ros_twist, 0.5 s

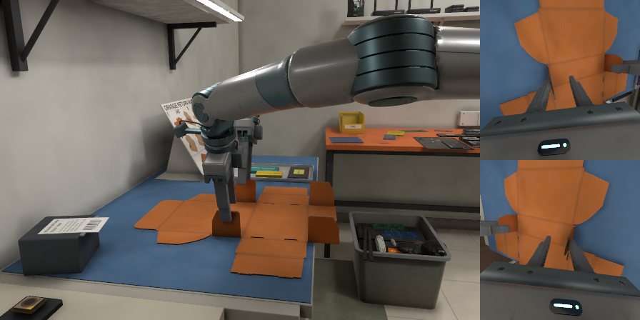R 742 -63 71, 0 37 -93, -1 -93 -37, 48. L 743 142 71, 0 -37 -93, -1 -93 37, 49. Base. Camera 562 947 374, 18 -96 -23, -98 -18 -2

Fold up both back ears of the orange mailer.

right_twist: {linear: {x: 0.000, y: 0.060, z: -0.079}, angular: {x: -0.01, y: 0.01, z: 0.00}}
right_gripper: {position: 0.018}
left_twist: {linear: {x: 0.001, y: -0.059, z: -0.079}, angular: {x: 0.01, y: 0.00, z: 0.00}}
left_gripper: {position: 0.018}
cmd_vel: {linear: {x: 0.000, y: 0.000}, angular: {z: 0.000}}
